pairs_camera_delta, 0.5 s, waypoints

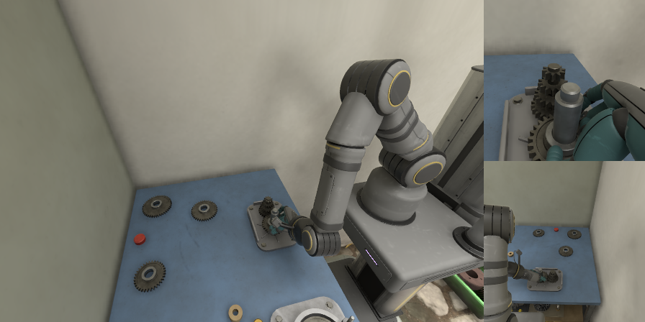R 90 187 667, -58 47 67, 38 -56 73, 19, tips 13 18 91, 14 61 91, 5 37 53. Base. Camera 586, -1 -80 -60

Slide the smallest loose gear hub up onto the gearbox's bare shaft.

position x=+1 y=+4 z=+3 rotation rx=-0.1 ry=+0.0 rz=+0.0 grip=-15 thumb thumb_x=+1 thumb_y=+4 thumb_z=-1 index index_x=+1 index_y=-4 index_z=-1 middle middle_x=+0 middle_y=+0 middle_z=+0 | base forward=+0 left=+0 turn_left=+0.0
